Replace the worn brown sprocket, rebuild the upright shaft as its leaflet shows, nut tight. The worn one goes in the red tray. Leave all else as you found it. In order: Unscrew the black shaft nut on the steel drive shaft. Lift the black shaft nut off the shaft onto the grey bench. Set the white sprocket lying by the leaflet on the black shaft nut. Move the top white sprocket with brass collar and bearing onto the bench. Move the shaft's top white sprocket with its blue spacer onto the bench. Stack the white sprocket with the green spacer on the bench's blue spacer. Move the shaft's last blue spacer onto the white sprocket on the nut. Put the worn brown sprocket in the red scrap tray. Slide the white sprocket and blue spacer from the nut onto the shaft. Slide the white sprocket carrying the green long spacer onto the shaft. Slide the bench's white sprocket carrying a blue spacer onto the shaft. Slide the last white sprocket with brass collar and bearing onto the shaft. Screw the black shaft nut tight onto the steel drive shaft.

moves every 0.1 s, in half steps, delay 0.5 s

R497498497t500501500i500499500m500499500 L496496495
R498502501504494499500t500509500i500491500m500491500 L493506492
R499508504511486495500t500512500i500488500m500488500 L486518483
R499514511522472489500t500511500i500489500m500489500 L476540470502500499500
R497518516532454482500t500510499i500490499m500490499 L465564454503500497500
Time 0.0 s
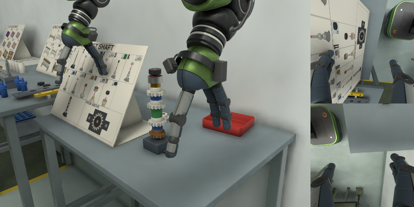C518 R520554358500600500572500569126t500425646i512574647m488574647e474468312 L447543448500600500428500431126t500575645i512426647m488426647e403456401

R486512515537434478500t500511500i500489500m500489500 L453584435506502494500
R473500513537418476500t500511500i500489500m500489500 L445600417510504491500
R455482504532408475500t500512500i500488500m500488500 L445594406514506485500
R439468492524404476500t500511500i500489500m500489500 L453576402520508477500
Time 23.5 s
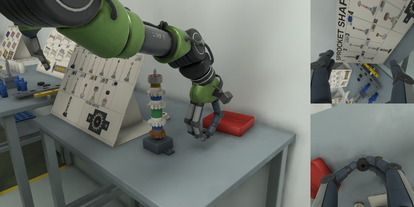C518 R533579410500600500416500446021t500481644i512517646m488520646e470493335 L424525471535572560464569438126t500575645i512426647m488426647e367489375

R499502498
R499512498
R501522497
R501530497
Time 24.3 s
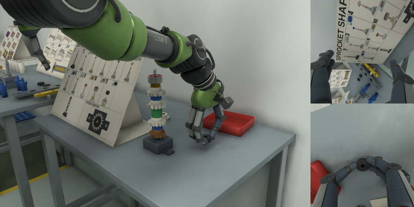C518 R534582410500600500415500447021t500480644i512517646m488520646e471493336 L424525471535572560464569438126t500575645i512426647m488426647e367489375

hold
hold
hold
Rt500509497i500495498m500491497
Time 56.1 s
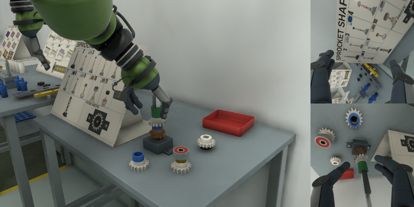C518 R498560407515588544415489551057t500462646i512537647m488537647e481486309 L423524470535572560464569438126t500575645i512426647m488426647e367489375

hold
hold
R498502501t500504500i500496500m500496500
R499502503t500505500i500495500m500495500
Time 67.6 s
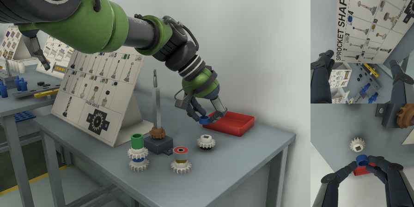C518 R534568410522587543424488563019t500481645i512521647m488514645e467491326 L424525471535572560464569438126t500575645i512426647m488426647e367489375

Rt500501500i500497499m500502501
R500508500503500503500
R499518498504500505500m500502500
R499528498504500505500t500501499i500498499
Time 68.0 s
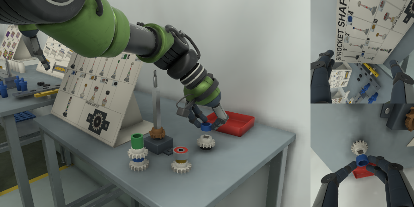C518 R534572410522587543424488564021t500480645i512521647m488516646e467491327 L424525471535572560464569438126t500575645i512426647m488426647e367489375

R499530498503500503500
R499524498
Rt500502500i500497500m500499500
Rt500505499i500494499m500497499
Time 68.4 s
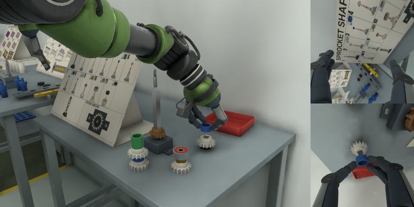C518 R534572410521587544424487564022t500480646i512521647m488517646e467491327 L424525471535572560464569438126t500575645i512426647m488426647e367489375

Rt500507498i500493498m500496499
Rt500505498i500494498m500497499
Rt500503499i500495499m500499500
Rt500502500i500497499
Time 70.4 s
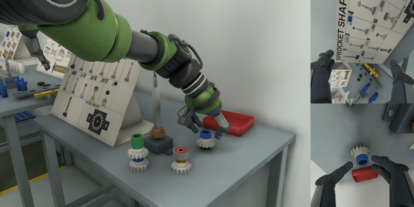C518 R534576410520587545424484563047t500467645i512531646m488531647e468492329 L424525471535572560464569438126t500575645i512426647m488426647e367489375

R399482433499470496500
R396482463499464496500
R398482496499460496500
R406484529499460496500 L500500500
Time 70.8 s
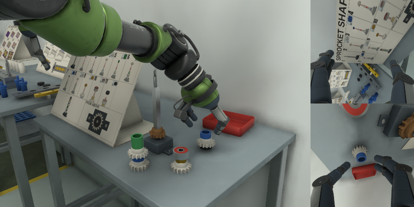C518 R530571405518587545422485561056t500463645i512536647m488536646e464490323 L424525471535572560464569438126t500575645i512426647m488426647e367489375

R417486551499460498500
R441504565497468499500
R466520573499476498500
R489538573500486500500
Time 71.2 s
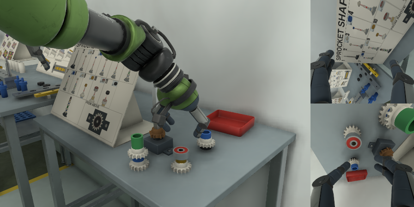C518 R514568396513587547413487548056t500463645i512536647m488536646e460484307 L423524470535572560464570438126t500575645i512426647m488426647e367489375

R504546566
R508546546
R506540525
R503528510
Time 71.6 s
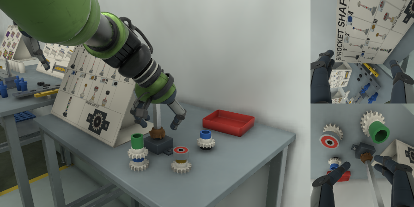C518 R502567404505588548405489529056t500463645i512536647m488536646e472483302 L424524470535572560464570438126t500575645i512426647m488426647e367489375

hold
hold
hold
hold
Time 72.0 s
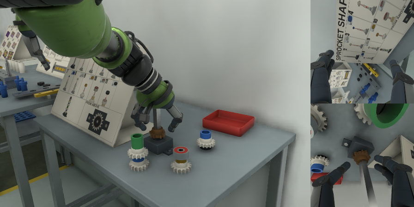C518 R502574414502588548404489525056t500463645i512536647m488536646e474488312 L423525471535572560464569438126t500575645i512426647m488426647e367489375

Rt500508500i500492500m500493500
R500500500t500503500i500498500m500498500
Rt500512498i500491499m500491499
Rt500505500i500495500m500495500
hold
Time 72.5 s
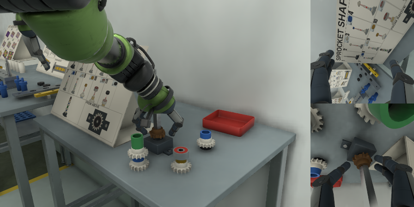C518 R502576414502587548404489525056t500463645i512536647m488536646e474489315 L423525470535572560464569438126t500575645i512426647m488426647e367489375

Rt500498501i500501501m500496501
Rt500509498i500493499m500494499
R500500500t500521493i500484496m500486496
R500494500t500528489i500478493m500482494
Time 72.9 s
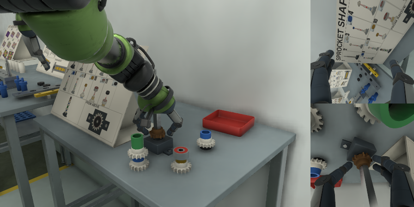C518 R502576414502588548404489525044t500470645i512531646m488531646e474489315 L423525470535572560464569438126t500575645i512426647m488426647e367489375

R500484500t500522492i500480494m500488496
R498464501i500478494m500493498
R498436501t500518495i500481495m500495499
R498410501t500516495i500482495m500496499
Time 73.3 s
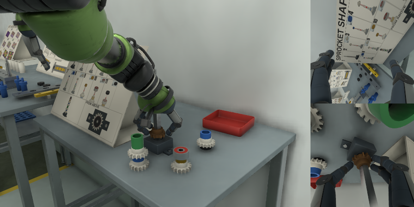C518 R502576414502588548404489525039t500472645i512531647m488525646e474489315 L423525470535572560464569438126t500575645i512426647m488426647e367489375

R498388501t500515496m500497500
R498376501i500483496
R497368499t500514496m500498500
R498366501t500513496i500484496
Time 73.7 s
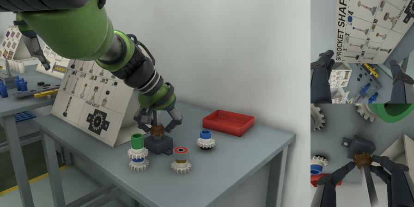C518 R502573414502588548404489525033t500474644i512531647m488519644e474488314 L424525471535572560464569438126t500575645i512426647m488426647e367489375

R498364501t500513497m500499500
R501372502t500512497i500485497
R508390504
R523426512500496500500t500511497i500486497
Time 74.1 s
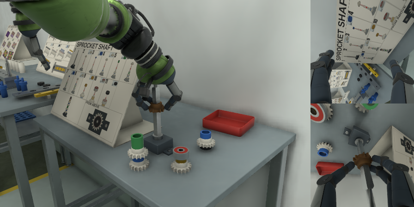C518 R502556414502588548404489525034t500474645i512531647m488519645e473486309 L423525470535572560464570438126t500575645i512426647m488426647e367489375

R548472525500494500500m500499500
R570516537499490498500t500510498
R588548546499488498500
R600564551499488498500t500509498
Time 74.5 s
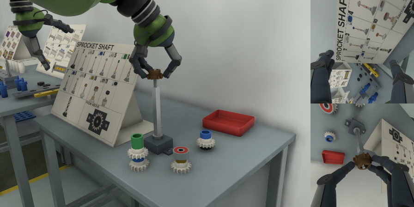C518 R502535415502587548404489525034t500474645i512531647m488520645e473485307 L423525470535572560464569438126t500575645i512426647m488426647e367489375

R605572553500488500500i500488497m500499500
R607578553500488500500m500500499
R604582551502486499500t500508498
R602584552501486497500i500487497
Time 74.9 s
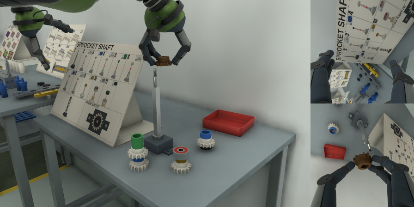C518 R510531419501588548403489521035t500474645i512531647m488520645e469487312 L423524470535572560464570438126t500575645i512426647m488426647e367489375

R600586551501488497500t500509498i500486497m500499500
R597590549499488498500t500510497i500485496m500498500
R595592548499488498500t500511497
R590590547499488498500
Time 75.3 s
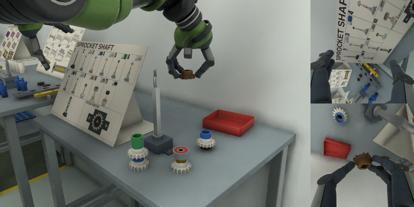C518 R526543428496588548402488514035t500474645i512531647m488521645e468491327 L423525471535572560464569438126t500575645i512426647m488426647e367489375

R583586543502490499500t500510497
R570574537502492499500
R552554526500494500500
R534534515499496498500
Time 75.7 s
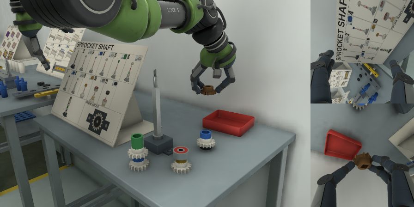C518 R542557437493588548401489506035t500474645i512531647m488521645e475494342 L423525471535572560464569438126t500575645i512426647m488426647e367489375

R517516507
hold
R500500500
hold
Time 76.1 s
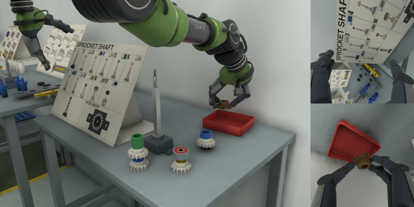C518 R556571444490587547401489500035t500474645i512531647m488520645e487493355 L424525471535572560464569438126t500575645i512426647m488426647e367489375

hold
R499510498
R500522500503500501500
R500540500505500503500
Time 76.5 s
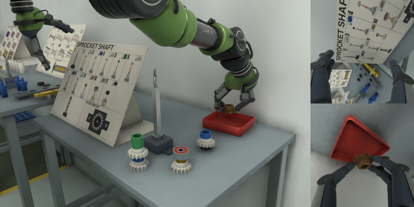C518 R559574445490588547401489499035t500474645i512531647m488520645e492491360 L424525471535572560464569438126t500575645i512426647m488426647e367489375

R500552500506500505500
R500550500
R499538498
R499522498
hold
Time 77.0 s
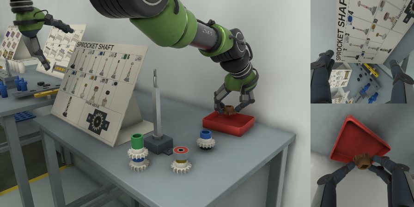C518 R559575445490588547401489499035t500474645i512531647m488520645e492491361 L424525471535572560464569438126t500575645i512426647m488426647e367489375

hold
hold
hold
Rt500505499i500492499m500499500
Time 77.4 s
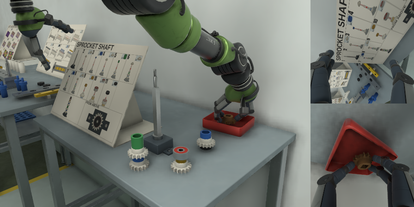C518 R559583446488586549401487499035t500474645i512531647m488520645e496490364 L424525471535572560464569438126t500575645i512426647m488426647e367489375

Rt500501500i500499500m500499500
Rt500498500i500501500m500502500
Rt500497500i500502500m500503500
R499498498t500496500i500503500m500504500
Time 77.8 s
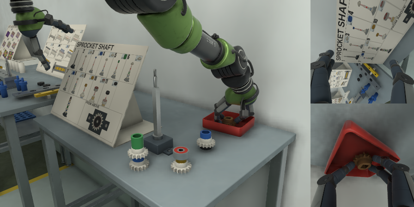C518 R559584446488586549401487499035t500474645i512531647m488521645e497490365 L423525471535572560464569438126t500575645i512426647m488426647e367489375

Rt500491500i500507499m500512500
Rt500489501m500512501
Rt500488501i500503500m500511501
Rt500491500i500498500
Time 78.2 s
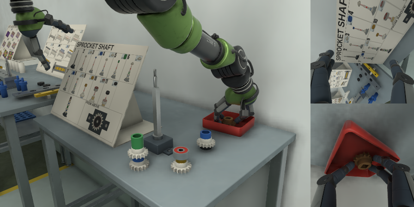C518 R559584446488586549401487499037t500473645i512533647m488521645e497490365 L423525471535572560464569438126t500575645i512426647m488426647e367489375

R497500499t500492500i500498500
R497494499i500498500m500502500
R497482499
R496462495t500499500
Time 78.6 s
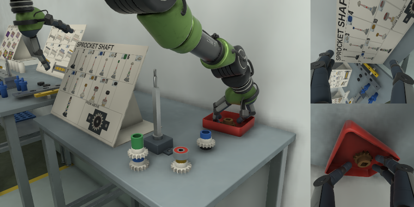C518 R559584446488586549401487499053t500465645i512539646m488532646e497490364 L423525471535572560464569438126t500575645i512426647m488426647e367489375

R493442490t500504500
R478438471500496500500t500505500
R461446447499494498500
R443460424499490498500
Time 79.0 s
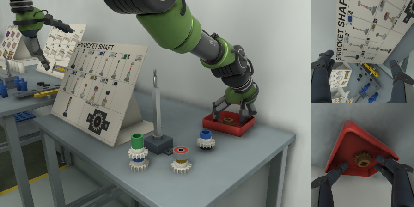C518 R559584445488586549401487499062t500457645i512537647m488536646e496490364 L423525471535572560464569438126t500575645i512426647m488426647e367489375

R430470409499488498500
R422480399499486498500t500501500
R419490393497486499500
R422498399497488499500
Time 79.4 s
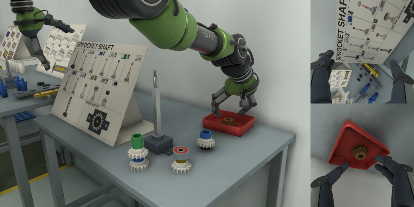C518 R557576443488586549401487498060t500460645i512537647m488537646e492491360 L424525471535572560464569438126t500575645i512426647m488426647e367489375

R429504407497488499500
R443506424
R457506444500492500500
R475504466
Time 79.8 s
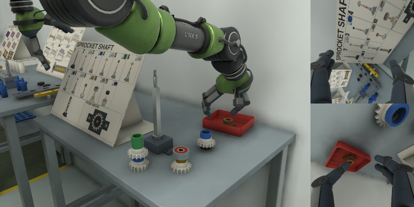C518 R547571428486587547401489492058t500461645i512537647m488537646e479494346 L423525470535572560464569438126t500575645i512426647m488426647e367489375

hold
hold
hold
hold
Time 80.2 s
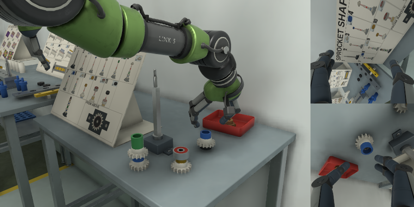C518 R536572414484588545402489486058t500462645i512537647m488537646e466492335 L423525470535572560464569438126t500575645i512426647m488426647e367489375

R499510498
R499522498
R499540498
R499554498
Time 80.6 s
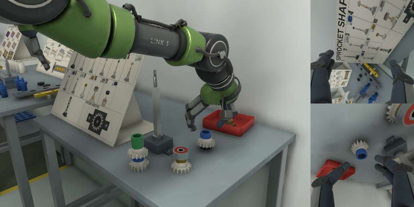C518 R534572411483588545402489484058t500462645i512537647m488537646e462492333 L423525471535572560464569438126t500575645i512426647m488426647e367489375

R501552497
R501542497
R499526498
hold
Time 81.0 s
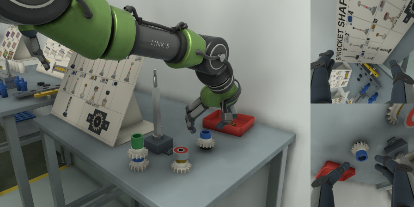C518 R534574411483588545402489484058t500462645i512537647m488537646e463492333 L423525470535572560464569438126t500575645i512426647m488426647e367489375

hold
hold
hold
Rt500505500i500495500m500495500
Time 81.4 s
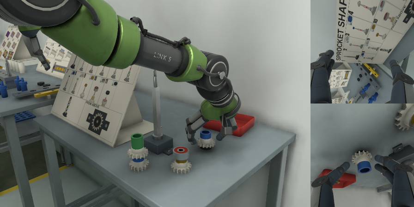C518 R534582411483587545402489484058t500462645i512537647m488537646e465492335 L424525471535572560464569438126t500575645i512426647m488426647e367489375

hold
R500498500t500505500i500495500
Rt500505500i500495500m500495500
Rt500505500i500495500m500495500
Rt500503500i500498500m500498500
Rt500511497i500491498m500492498
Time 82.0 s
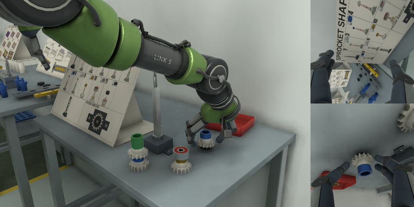C518 R534583411483588545402489484057t500462645i512536647m488536646e466492336 L423525471535572560464569438126t500575645i512426647m488426647e367489375

Rt500518495i500486497m500487497
R499492498i500485496
R499482498t500513497i500485497
R499458498t500509498i500487497m500497500
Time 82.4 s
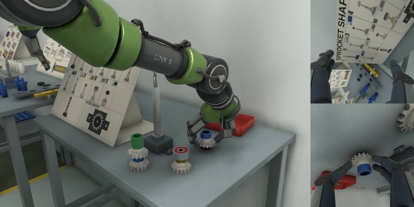C518 R534583411483588545402489484045t500469645i512531647m488530646e466492336 L423525471535572560464569438126t500575645i512426647m488426647e367489375

R500428500t500503500i500492499m500502501
R497398499t500501500i500493499m500504501
R497376499t500501500i500494499m500505501
R497362499t500501500m500503501
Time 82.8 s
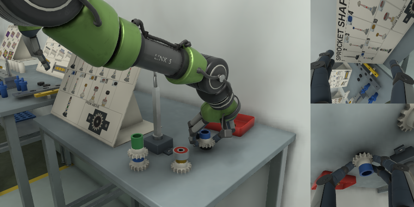C518 R534583411483588545402489484035t500474644i512531647m488522645e466492336 L423525471535572560464569438126t500575645i512426647m488426647e367489375

R496358499
R496356501500502500500
R496356501
R498354501
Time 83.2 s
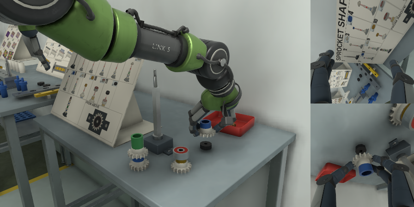C518 R534573411483588545402489485037t500472645i512531647m488522646e463492333 L424525471535572560464569438126t500575645i512426647m488426647e367489375

R497354499
R491356499501502502500t500502500m500501500
R481358500501504502500i500495499
R459368504501512502500
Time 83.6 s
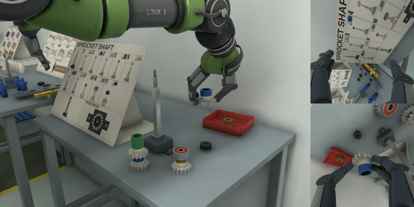C518 R534551411484588545402490485040t500471645i512531647m488526646e458490330 L423525470535572560464569438126t500575645i512426647m488426647e367489375

R431384507500522500500
R403418511498530501500
R383458514501536502500
R380504512501538502500
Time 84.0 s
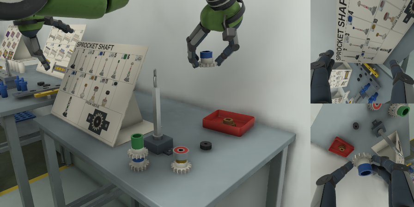C518 R533527411484588545402490486040t500471645i512531647m488526646e459490329 L423525471535572560464569438126t500575645i512426647m488426647e367489375

R392548511502536499500
R414584508502528499500
R441604506502518499500
R466602504500510500500
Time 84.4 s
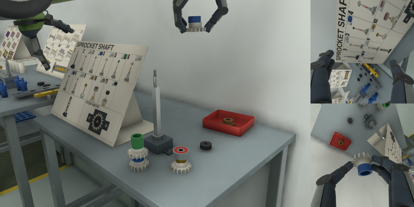C518 R524508412489588546401490496041t500470646i512530647m488526647e460490325 L424525471535572560464569438126t500575645i512426647m488426647e367489375

R482582502501506502500
R492554500
R496528499
R497512499500500500500
